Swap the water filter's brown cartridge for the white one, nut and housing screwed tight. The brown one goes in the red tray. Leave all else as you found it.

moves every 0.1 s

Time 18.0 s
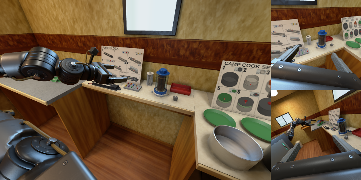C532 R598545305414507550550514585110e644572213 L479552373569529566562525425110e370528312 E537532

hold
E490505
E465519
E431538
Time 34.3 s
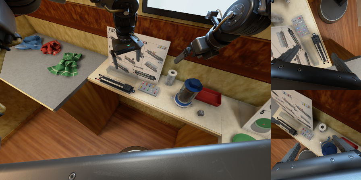C555 R556574344485588544594500533110e625512302 L489590354500600500411500454110e441505313 E495554

R503501501 L503501501 B500500451
B501500442
R502500499 L502500500 B500500433
B500500427
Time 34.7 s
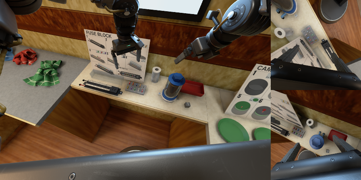C555 R557574344484588544594500533110e623512303 L489590354500600500411500454110e440505311 E495554

B500500421
L501499499 B500500420
R500500500500501500500 L501500500 B500500421
B500500423
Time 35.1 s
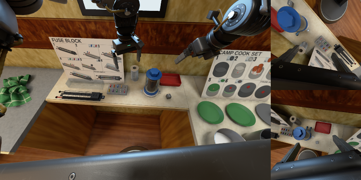C555 R557574344484588544594500533110e626512300 L489590354500600500411500454110e443505313 E495554

B500500427
B500500435
B500500443
L498500500 B500500454
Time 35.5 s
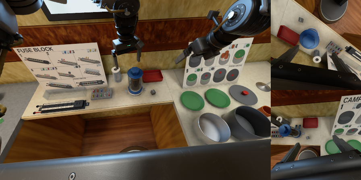C555 R556574344485588545595500533110e624512302 L489590354500600500411500454110e441505312 E495554

R498500501 B500500466
L497500500 B500500479
R497500501500499500500
L497500500
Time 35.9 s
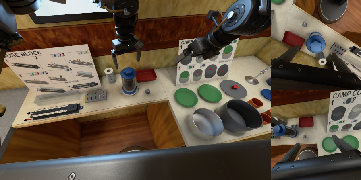C555 R556574344484588544594500533110e625512300 L489590354500600500411500454110e442505313 E495554

hold
hold
hold
hold
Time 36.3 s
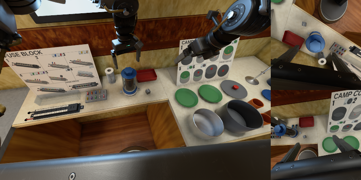C555 R556574344484588544594500533110e626512300 L489590354500600500411500454110e442505313 E495554

L500504500
L500509500500499500500
L500518500500497500500
L501524500500496500460
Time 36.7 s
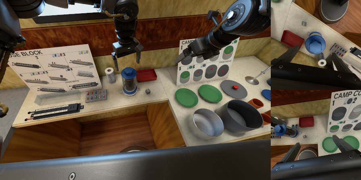C555 R556574344484588544594500533110e626512300 L489595354500600500412500452110e442507314 E495554

L501526500500497500460
L501524499500499500460
L501518499500500500466
L500513499
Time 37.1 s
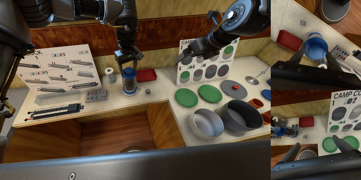C555 R556574344484588544594500533110e626512300 L489603354500600500413500451066e442513317 E495554

L500506500
L499503500
hold
L500500500500500500472
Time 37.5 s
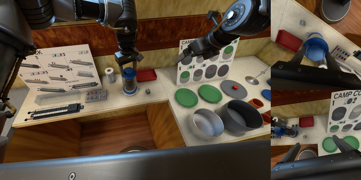C555 R556574344484588544594500533110e626512300 L489604354500600500413500451059e442514318 E495554

hold
hold
hold
L499500499500495500500
L499500499500487500500
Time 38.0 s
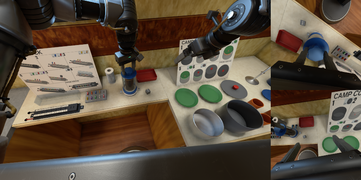C555 R556574344484588544594500533110e626512300 L489604354500600500414500450050e442514318 E495554

L499499499500475500500
L499499499500462500500
L499499499500451500500
L499499499500444500500e498507503
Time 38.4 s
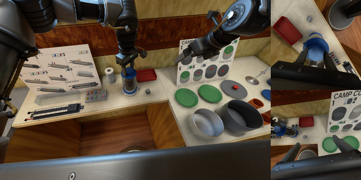C555 R556574344484588544594500533110e626512300 L489604354500600500443500418050e441517319 E495554

L500499500500441500500
L500499500500439500500e501500500
L500499500500439500500e501495498
L500499500500439500500
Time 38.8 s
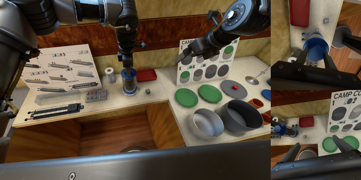C555 R556574344484588544594500533110e626512300 L489604354500600500519500402050e440518319 E495554

L500499501500439500500e502499500
L499499501500439500500e502499500
L499499501500440500500e502497499
L499499501500440500500e501498499
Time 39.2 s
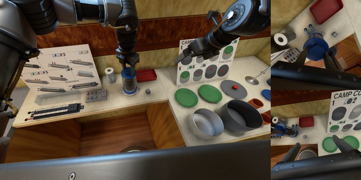C555 R556574344484588544594500533110e626512300 L489604354500600500579500438050e440518319 E495554

L499499501500439500500e501500500
L499499501500438500500e502499500
L499499502500439500500e501500500
L498499502500439501500e501500500
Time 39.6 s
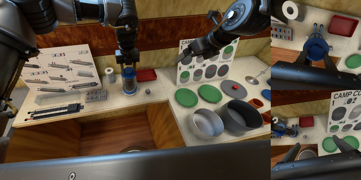C555 R556574344484588544594500533110e625512300 L489604354500600500597500524050e440517319 E495554

L498499502500439501500e502500500
L498499501500439501500e501500500
L498499501500439500500e501498499
L498499501500439500500e501498499
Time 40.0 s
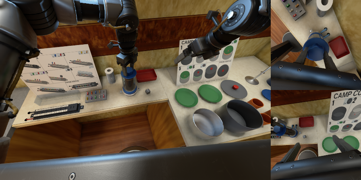C555 R556574344484588544594500533110e625512300 L489604354500600500549500587050e440518319 E495554

L497499501500439500500e501499500
L497499501500439500500e501499500
L497499501500439500500e500499500
L497499500500439500500e501499500
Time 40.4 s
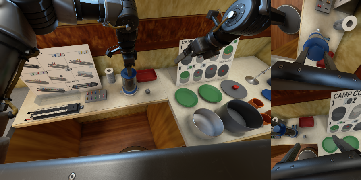C555 R556574344484588544594500533110e625512300 L489604354500600500480500598050e440517319 E495554

L497499500500439500500e500499500
L497499500500439500500e500500500
L498499500500439500500
L498499499500439500500e498506503
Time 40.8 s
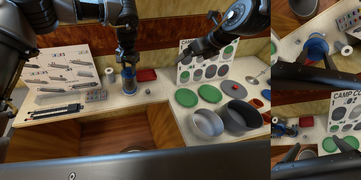C555 R556574344484588544594500533110e625512300 L489604354500600500410500544050e440518319 E495554

L498499499500451500500e499501501
L498499499500472500500
hold
hold
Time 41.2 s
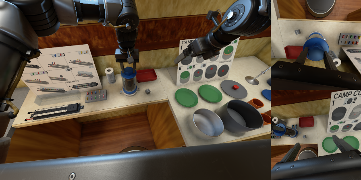C555 R556575344484588544594500533110e625512300 L489604354500600500400500501050e440519319 E495554

hold
L498500499500501500512
hold
hold
hold
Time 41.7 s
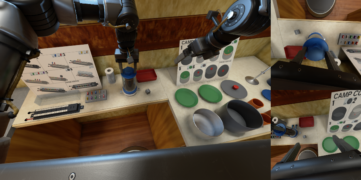C555 R556574344484588544594500533110e626512300 L489604354500600500400500501062e440519320 E495554

L500500500500513500500
L501500500500535500500
L501500500500553500500e506486494
L501499499500561500500
